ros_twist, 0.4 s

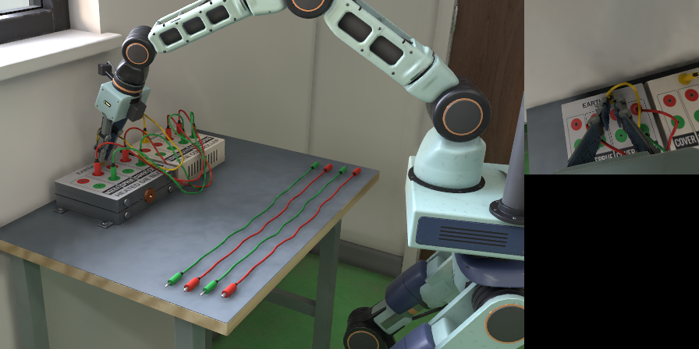R 764 -17 90, 41 -15 -90, -33 -94 1, 10. Base. Camera 200 1249 640, 15 -90 -40, -98 -18 3

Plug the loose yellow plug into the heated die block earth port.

twist: {linear: {x: 0.000, y: 0.000, z: 0.000}, angular: {x: 0.00, y: -0.01, z: 0.00}}
gripper: {position: 0.026}
cmd_vel: {linear: {x: 0.000, y: 0.000}, angular: {z: 0.000}}
